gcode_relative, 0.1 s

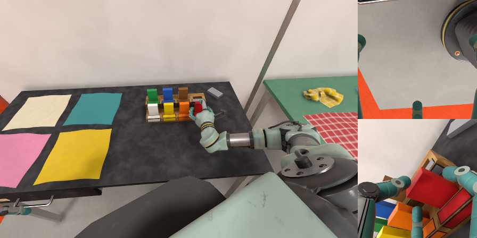R 548 -412 897, 91 -40 -10, -9 4 -99, 59, tips 0 -19 147, 41 24 147, -40 23 147. L 378 379 951, 0 0 -100, 0 -100 0, 142, tips 0 82 147, 71 -41 147, -71 -41 147. Base. Head -28 49. Camera 94 -37 1450, 58 -31 -75, -48 -88 0

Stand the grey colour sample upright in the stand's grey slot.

T1 G91 G1 X-9.6 Y0.7 Z3.3 A1.2 B-0.3 C-1.2 S59.4
